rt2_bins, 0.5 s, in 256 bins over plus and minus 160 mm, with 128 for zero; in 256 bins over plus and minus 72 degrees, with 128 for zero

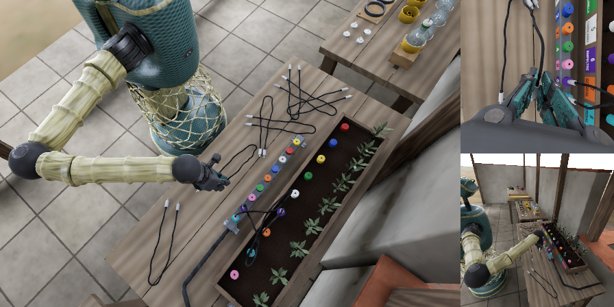R 676 -397 126, 23 30 -92, 93 -35 12, 11. Camera 931 -605 1100, -28 30 -91, 81 59 -5

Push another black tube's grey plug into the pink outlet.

0 141 138 142 168 116 82 255
